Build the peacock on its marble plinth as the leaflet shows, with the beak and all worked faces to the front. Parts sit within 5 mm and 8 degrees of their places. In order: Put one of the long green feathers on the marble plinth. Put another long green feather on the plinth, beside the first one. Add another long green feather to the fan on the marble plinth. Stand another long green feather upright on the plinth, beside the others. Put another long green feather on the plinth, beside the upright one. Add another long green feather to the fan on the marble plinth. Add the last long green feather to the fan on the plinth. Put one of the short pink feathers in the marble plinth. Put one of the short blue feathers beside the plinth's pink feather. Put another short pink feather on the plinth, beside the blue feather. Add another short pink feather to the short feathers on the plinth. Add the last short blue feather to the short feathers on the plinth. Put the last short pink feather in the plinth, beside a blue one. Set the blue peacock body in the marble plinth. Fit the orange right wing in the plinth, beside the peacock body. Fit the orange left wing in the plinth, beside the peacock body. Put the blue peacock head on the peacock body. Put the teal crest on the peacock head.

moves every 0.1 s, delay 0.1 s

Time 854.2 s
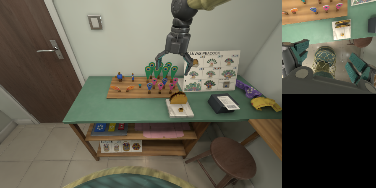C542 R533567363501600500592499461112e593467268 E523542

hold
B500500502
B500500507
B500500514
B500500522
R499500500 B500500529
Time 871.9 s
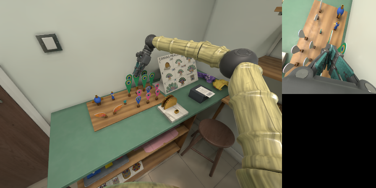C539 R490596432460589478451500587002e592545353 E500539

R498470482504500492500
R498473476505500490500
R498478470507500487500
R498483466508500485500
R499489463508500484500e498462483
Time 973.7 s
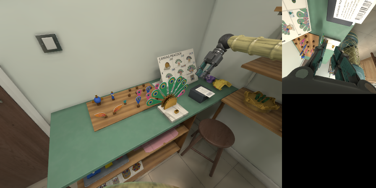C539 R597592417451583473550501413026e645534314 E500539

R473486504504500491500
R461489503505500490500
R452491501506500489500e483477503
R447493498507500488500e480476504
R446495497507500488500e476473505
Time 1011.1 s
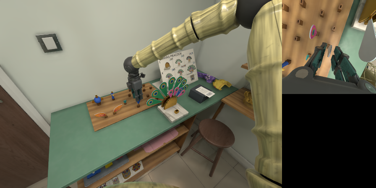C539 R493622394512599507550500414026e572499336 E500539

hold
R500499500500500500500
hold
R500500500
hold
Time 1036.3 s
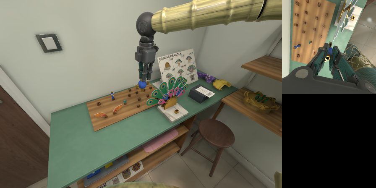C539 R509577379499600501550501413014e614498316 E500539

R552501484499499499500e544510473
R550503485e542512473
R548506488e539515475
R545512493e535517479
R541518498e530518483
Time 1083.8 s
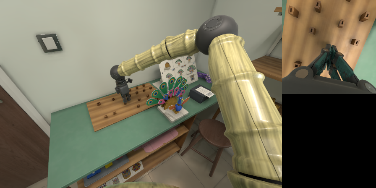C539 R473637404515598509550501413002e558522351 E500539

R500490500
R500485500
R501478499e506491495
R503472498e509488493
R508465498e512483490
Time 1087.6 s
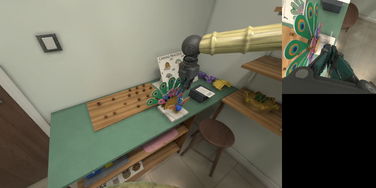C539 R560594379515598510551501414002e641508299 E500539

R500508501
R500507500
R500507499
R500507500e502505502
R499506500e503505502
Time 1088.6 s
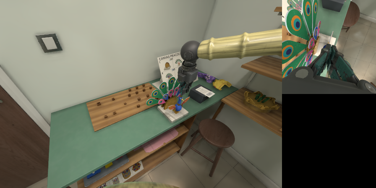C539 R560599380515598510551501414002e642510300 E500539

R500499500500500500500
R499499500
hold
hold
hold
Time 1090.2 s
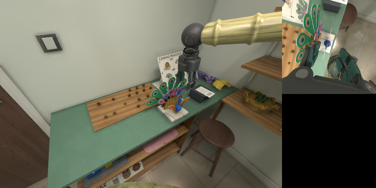C539 R554580372515598511551502414079e639501294 E500539

R474489475499500500521e489487498
R477494477e490489499
R482495482e492491499
R488497488e495494499
R492498493e497497500
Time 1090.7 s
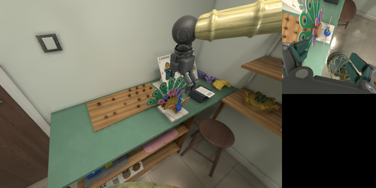C539 R542575361515598510551501414112e634495293 E500539

R496499496
R498500498
hold
hold
hold
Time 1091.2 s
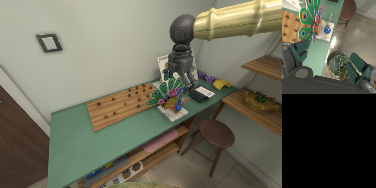C539 R540575359515598510551501414112e634495293 E500539

hold
hold
hold
hold
hold
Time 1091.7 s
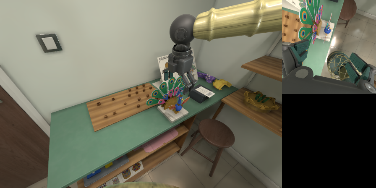C539 R540575359515598510551501414112e634495293 E500539

done
